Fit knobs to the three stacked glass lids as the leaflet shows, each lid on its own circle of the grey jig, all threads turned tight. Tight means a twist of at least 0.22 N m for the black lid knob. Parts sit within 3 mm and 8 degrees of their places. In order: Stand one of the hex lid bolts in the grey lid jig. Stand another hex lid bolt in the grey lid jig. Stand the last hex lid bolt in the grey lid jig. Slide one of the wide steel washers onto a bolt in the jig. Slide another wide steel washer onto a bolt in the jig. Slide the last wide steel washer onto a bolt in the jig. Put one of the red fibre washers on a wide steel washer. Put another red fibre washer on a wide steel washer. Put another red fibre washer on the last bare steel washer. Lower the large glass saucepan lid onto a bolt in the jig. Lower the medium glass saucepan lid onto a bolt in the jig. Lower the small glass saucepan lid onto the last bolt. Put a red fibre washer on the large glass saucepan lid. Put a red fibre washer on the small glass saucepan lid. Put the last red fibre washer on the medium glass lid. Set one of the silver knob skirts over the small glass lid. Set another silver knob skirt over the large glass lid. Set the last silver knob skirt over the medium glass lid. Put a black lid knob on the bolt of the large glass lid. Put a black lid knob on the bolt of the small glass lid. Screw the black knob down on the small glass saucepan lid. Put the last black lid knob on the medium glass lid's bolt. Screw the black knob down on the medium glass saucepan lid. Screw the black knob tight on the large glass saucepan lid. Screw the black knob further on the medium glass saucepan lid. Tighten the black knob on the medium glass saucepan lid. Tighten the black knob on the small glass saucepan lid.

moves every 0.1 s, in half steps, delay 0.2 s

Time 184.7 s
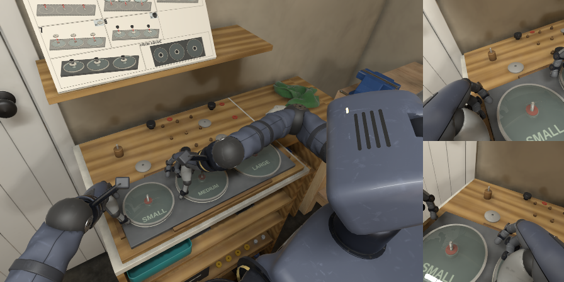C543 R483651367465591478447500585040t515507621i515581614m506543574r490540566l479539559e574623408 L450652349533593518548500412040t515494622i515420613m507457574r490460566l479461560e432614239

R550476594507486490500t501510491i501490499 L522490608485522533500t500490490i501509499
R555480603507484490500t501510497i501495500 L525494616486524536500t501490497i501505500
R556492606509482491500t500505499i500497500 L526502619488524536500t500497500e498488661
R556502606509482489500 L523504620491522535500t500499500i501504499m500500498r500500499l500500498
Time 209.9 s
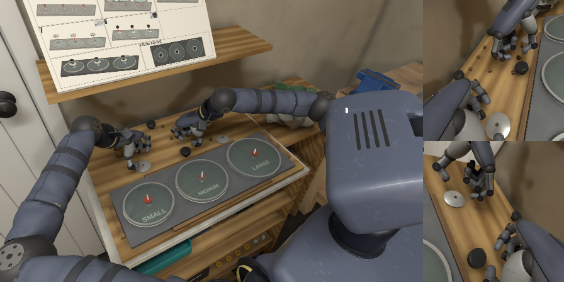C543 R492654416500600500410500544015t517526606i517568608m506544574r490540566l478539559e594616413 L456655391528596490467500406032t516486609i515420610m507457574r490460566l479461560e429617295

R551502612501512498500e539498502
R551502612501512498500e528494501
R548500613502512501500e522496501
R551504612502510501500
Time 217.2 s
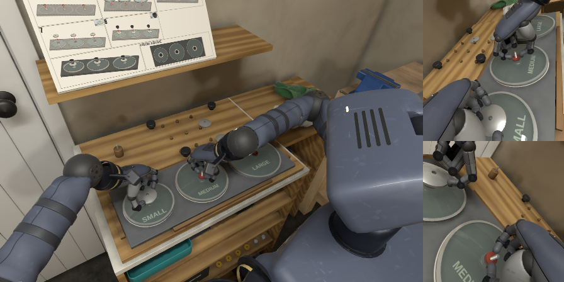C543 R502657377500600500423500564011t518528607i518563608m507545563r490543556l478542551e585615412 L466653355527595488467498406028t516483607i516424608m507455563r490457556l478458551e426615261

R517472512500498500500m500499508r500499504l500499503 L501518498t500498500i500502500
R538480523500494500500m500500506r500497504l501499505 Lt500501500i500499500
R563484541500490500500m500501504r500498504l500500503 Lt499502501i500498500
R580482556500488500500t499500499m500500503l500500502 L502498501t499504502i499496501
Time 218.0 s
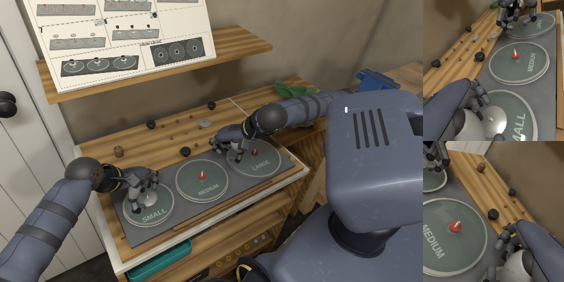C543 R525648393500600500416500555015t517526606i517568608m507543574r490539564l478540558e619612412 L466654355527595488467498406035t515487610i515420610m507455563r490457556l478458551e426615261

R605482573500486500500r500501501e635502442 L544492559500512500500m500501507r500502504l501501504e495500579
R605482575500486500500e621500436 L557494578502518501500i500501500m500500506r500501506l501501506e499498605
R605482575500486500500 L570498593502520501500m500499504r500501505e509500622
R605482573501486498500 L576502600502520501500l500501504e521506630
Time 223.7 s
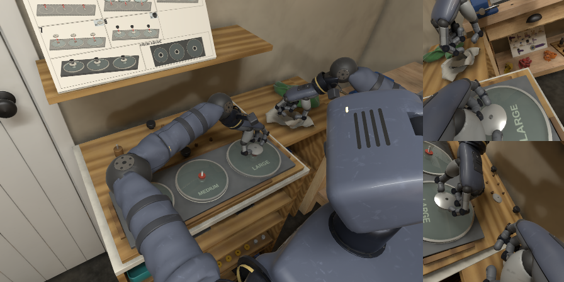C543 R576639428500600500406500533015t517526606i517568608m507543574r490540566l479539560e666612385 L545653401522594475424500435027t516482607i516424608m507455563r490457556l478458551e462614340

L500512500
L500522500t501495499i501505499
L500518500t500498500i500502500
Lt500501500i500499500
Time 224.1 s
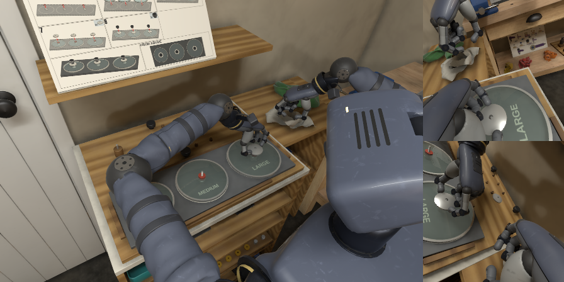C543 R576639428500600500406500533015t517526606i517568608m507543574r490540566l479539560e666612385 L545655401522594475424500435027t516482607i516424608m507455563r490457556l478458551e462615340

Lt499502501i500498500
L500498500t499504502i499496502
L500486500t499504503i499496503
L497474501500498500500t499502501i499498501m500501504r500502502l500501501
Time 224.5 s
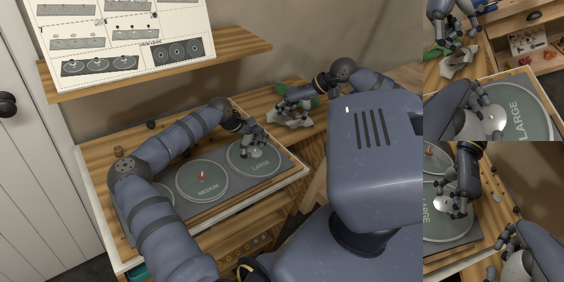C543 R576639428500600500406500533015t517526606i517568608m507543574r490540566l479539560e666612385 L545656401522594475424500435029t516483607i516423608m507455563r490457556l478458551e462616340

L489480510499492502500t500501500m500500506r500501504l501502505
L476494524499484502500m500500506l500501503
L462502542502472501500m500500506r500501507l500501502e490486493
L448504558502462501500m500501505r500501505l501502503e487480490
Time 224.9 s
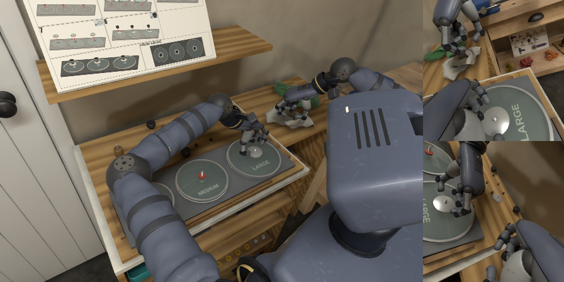C543 R576639427500600500406500533015t517526606i517568608m507543574r490540566l479539560e666612385 L544653403522594475427500432033t515486609i515420610m507456568r490459559l479460554e462613340

L437504568502456501500r500501504l501502503
L429504576501450503500r500500502
L427504579501448503500l500500501
L429504580501446503500l500500501e509480504
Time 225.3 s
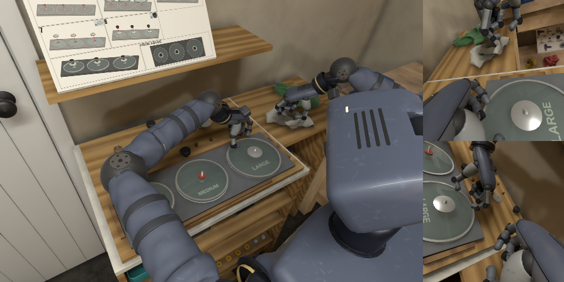C543 R576639428500600500406500533015t517526606i517568608m507543574r490540566l479539560e666612385 L532654416528595483449500414033t516486609i515420609m507457574r490460565l479462558e460610339

L430504578503446503500e516476509
L430502578503448503500m500500501l500499501e524482515
L435504572501452503500e529490517
L443504564501456503500e533492519
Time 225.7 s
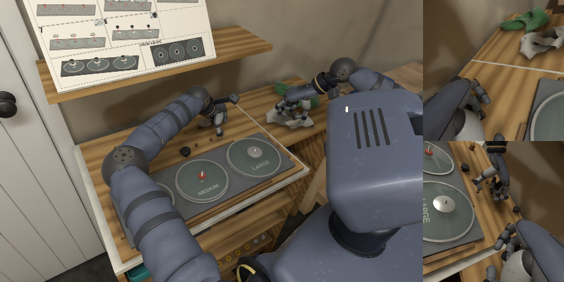C543 R576639428500600500406500533015t517526606i517568608m507543574r490540566l479539560e666612385 L517654434530595495486500401033t516486609i515420609m507457574r490460566l479462559e463606341

L456502550501466503500e533492519
L468502536501476503500
L485500519
L496500505502496501500
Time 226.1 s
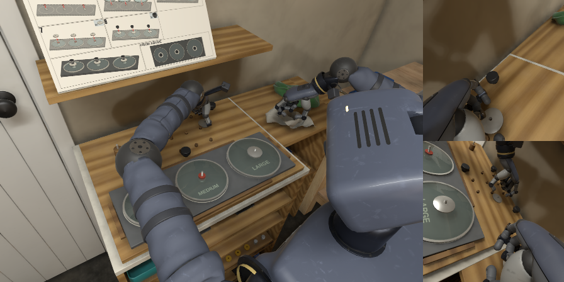C543 R576639428500600500406500533015t517526606i517568608m507543574r490540566l479539560e666612385 L506655447529595504515500401033t516486609i515420609m507457575r490460566l479461559e470605344

hold
L500500500
hold
hold
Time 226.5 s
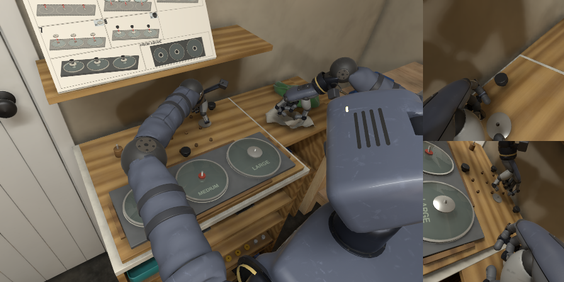C543 R576639428500600500406500533015t517526606i517568608m507543574r490540566l479539560e666612385 L505655448529596506518500402033t516486609i515420609m507457575r490460566l479461559e470605345

L503520499
L503538499
L503544499e500534504
Re499502502 L500538500t501496497i501504498e501534503
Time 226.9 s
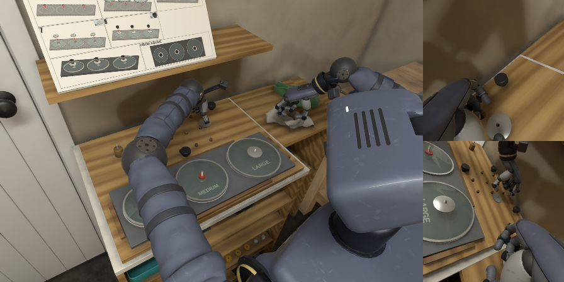C543 R576639428500600500406500533015t517526606i517568608m507543574r490540566l479539560e666612385 L505658448529596506518500402033t516486609i515420609m507457575r490460566l479461559e470608345

L500530500t501495497i501505498e499528502
L500518500t501495498e501518503
L500508500t500496500i501505500e501514498
Lt499498500i500502500m500500499e500514500
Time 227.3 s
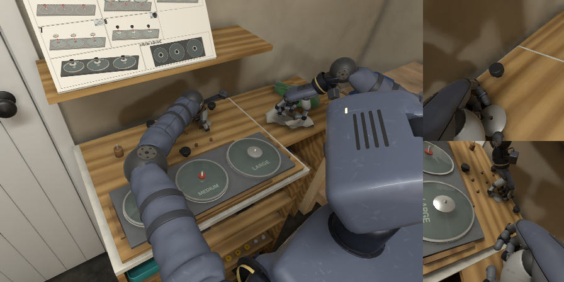C543 R576639428500600500406500533015t517526606i517568608m507543574r490540566l479539560e666612385 L505665449529596506518500402028t517483606i516424608m507457575r490460566l479461559e470613345

Lt499495499i500505498m500500497r500500498l500500498
Lt500493499i501507498r500500497l501500497
Lm500500497r500500497
L498504499m500500497r500500497l501499497
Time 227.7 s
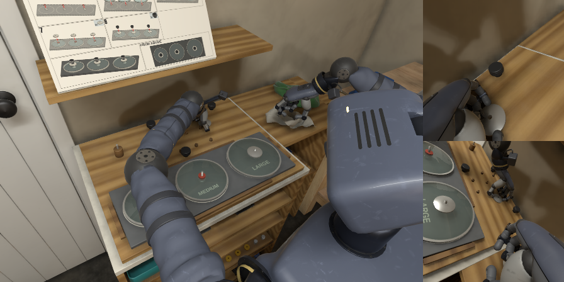C543 R576639427500600500406500533015t517526606i517568608m507543574r490540566l479539560e666612385 L505665448529596506518501402027t517482607i516424608m507457573r490460565l478461558e470615345

L498498499m500500497r500500497
L499486497
L500472489m500500497r500500497l500500498
L499462478
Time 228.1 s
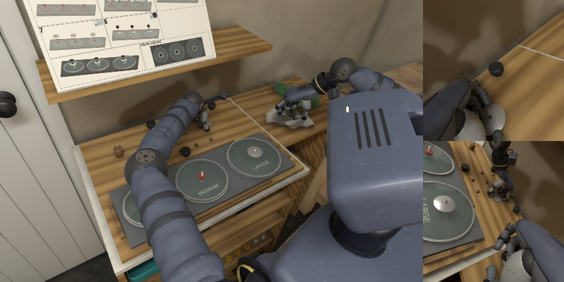C543 R576639428500600500406500533015t517526606i517568608m507543574r490540566l479539560e666612385 L505665448529596506518500402027t517482607i517424608m507456569r490460561l479460555e470614345

L497466444t500496499i501507498m500500497r500499497l500500498
L493478407i500508498m500500497l500499498
L492478389t500497499i500504499r500499498e413466430
L497486424499500497500t500503501i500499502m500500501r500500501l500500501e445476451
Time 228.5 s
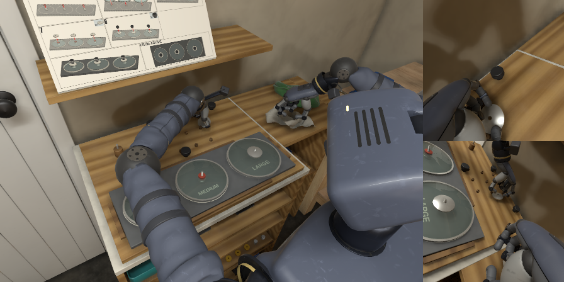C543 R576639428500600500406500533015t517526606i517568608m507543574r490540566l479539560e666612385 L506659443529596506518500402018t517476606i517429606m507456566r490459559l479460553e464610342

Lt500499501i500503502m500500510r500501509l500502508
Lt500498501
Li500505500
L499500497t501496500i501505500
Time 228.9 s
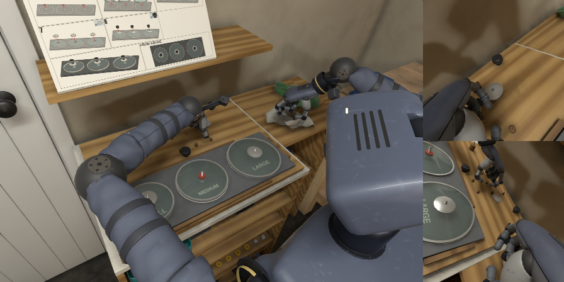C543 R576639428500600500406500533015t517526606i517568608m507543574r490540566l479539560e666612385 L504656428529595506519501402015t517475606i517433608m507457570r491460563l479461556e452606332

Lt501496500i501505500
Li501505500
Lt500497500i500505500
Lt500497500i500505500
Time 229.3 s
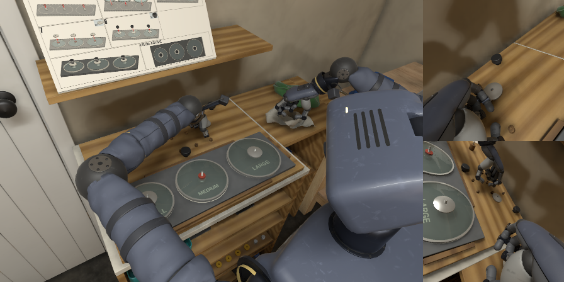C543 R576639427500600500406500533015t517526606i517568608m507543574r490540566l479539560e666612385 L504656428530595506518500402007t518470607i518439608m507456574r490460566l478461559e452606332

Lt500497500i500505500
Lt500497500i501505500
Lt500497500i501505500
Lt500497500
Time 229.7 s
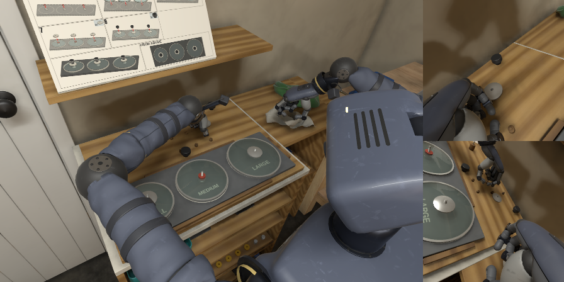C543 R576639428500600500406500533015t517526606i517568608m507543574r490540566l479539560e666612385 L504656428530595506518500402001t518467607i519444608m507456574r490460566l478461559e452606332

L500500504t500503500i499491500
L500498520t500512501i498484500
L501498542t499519501i497477499
L501498566t498517502i497480502
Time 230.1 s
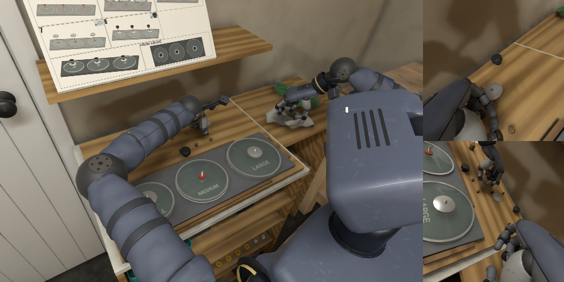C543 R576639428500600500406500533015t517526606i517568608m507543574r490540566l479539560e666612385 L504656429530595506518500402001t518466607i519443608m507456574r490460566l478461559e453606333

L500496579499500502500t498511501
L500496570
L501498553
L499498528
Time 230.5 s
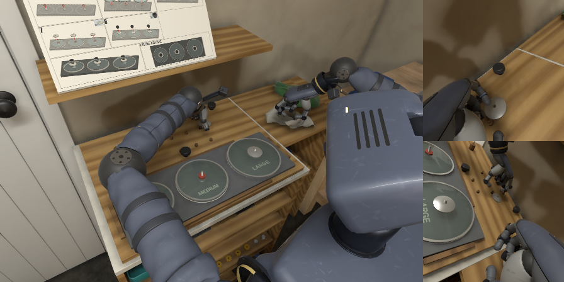C543 R576639428500600500406500533015t517526606i517568608m507543574r490540566l479539560e666612385 L504655441529595505518499402030t516484609i516421610m507456574r490460566l478461559e462608340

L499498508
hold
hold
L500520500
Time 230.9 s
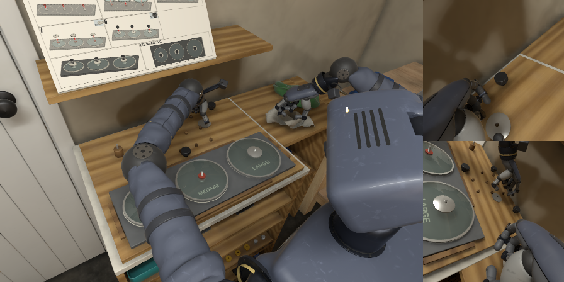C543 R576639428500600500406500533015t517526606i517568608m507543574r490540566l479539560e666612385 L504655448529596505518500402033t516486609i516420610m507456574r490460566l478461559e469610345

L500538500
L500546500
L498538499t501496498i501504498e499512502
L500528500t501495498i501505498
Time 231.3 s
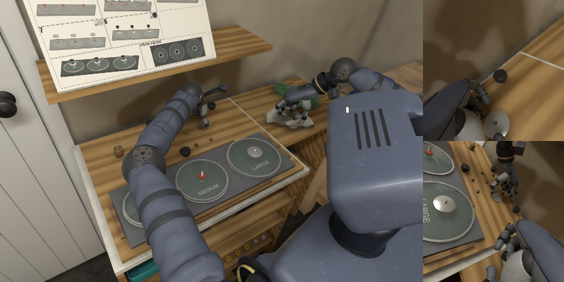C543 R576639428500600500406500533015t517526606i517568608m507543574r490540566l479539560e666612385 L505660448529596505518500402033t516486609i516420610m507456574r490460566l478461559e469614345

L500516500
Lt500497499i500503499
L500506500i500503499
L500506500t500496499i501505498m500500498r500500498l501499498
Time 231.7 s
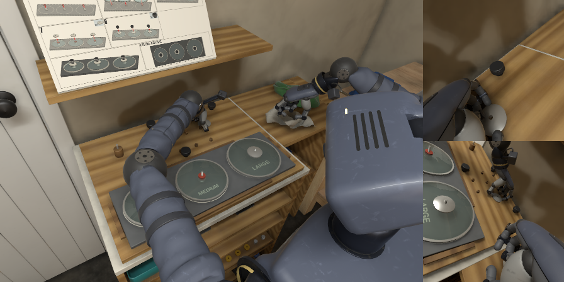C543 R576639428500600500406500533015t517526606i517568608m507543574r490540566l479539560e666612385 L504665448529596505518500402028t516483607i516424608m507456574r490460566l478461559e470615345

Lm500500497r500500497
Lm500500497l501500497
L500504500m500500497r500500497l500500498
L500496500
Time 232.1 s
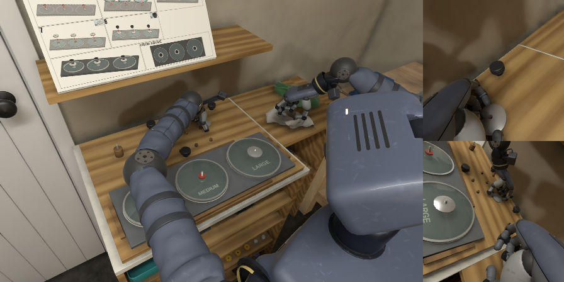C543 R576639427500600500406500533015t517526606i517568608m507543574r490540566l479539560e666612385 L504665448529596506518500402027t517482606i517424607m507456572r490460564l479460558e470615345

L501486498m500500497r500499498l500499498
L501472494
L499462482t499495499i500506499m500500497r499499498l500499498
L498466451
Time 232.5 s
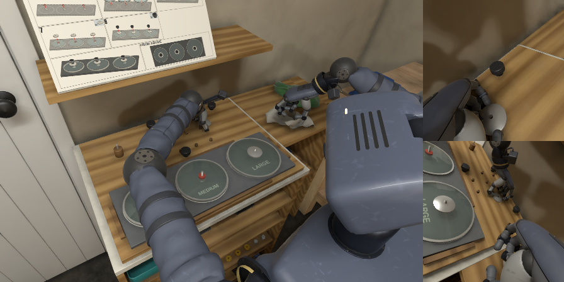C543 R576639428500600500406500533015t517526606i517568608m507543574r490540566l479539560e666612385 L505664448529596505518500402027t517482607i517424607m507456568r491459561l479460555e469613344

L497474418t500494498i501507498m500500497r500500497l500499498
L496480391501500498500e414464433
L496480376
L497480369501500498500m500499498r500499498l500500498
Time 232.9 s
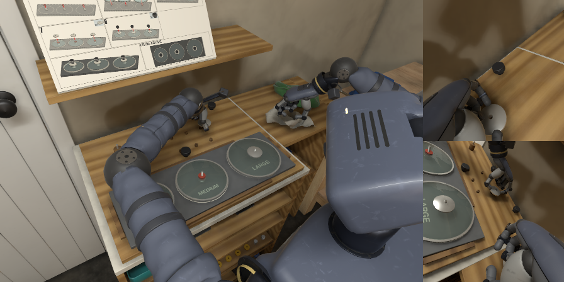C543 R576639428500600500406500533015t517526606i517568608m507543574r490540566l479539560e666612385 L504657435529596506518501402027t516482607i516424608m507456565r490459559l478459553e455607334

L498480368499500497500
L497480369e439480411
L497480369499502497500r499499499e450478412
L499480375
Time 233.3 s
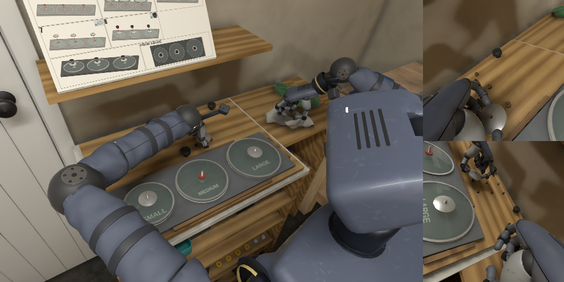C543 R576639428500600500406500533015t517526606i517568608m507543574r490540566l479539560e666612385 L503653408530595508519502402027t517481607i517423608m507455563r490458557l478459551e439602316

L498486385
L499494410499500497500
L500498436
L499500467
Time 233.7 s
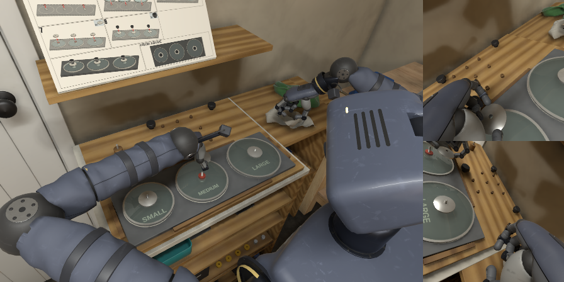C543 R576639427500600500406500533015t517526606i517568608m507543574r490540566l479539560e666612385 L503649383531595508519502402027t517481607i517423608m507455563r490457556l478459551e431600299

hold
hold
hold
hold
